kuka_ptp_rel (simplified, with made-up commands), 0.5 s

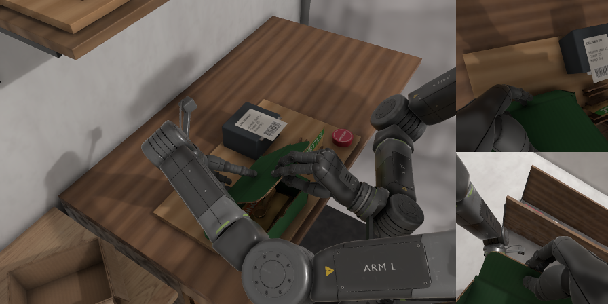R joints 41 2 -94 106 -71 -98 83, 399 108 229, 96 5 -29, 29 -7 95, 0, tips 15 42 124, 25 54 126, 6 53 125, -10 41 57, -21 40 52. L joints 67 21 -58 59 88 -94 45, 505 85 137, -74 -43 -52, -62 14 77, 96, tips 16 10 124, 24 -104 125, 7 -105 125, -10 -40 66, -22 -39 59. Torso joints 345. Base. Camera 224 608 840, 35 -60 -72, -89 -44 -6

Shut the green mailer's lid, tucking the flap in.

R: PTP_REL {A1 -1.45, A2 0.23, A3 -5.03, A4 -14.83, A5 -19.49, A6 0.35, A7 9.11}
R: SET_ring({ring_x -0.3, ring_y 1.2, ring_z -0.6})
L: PTP_REL {A1 0.03, A2 0.04, A3 0.02, A4 0.10, A5 0.02, A6 -0.04, A7 0.07}
L: SET_thumb({thumb_x -1.3, thumb_y -0.6, thumb_z 0.1})
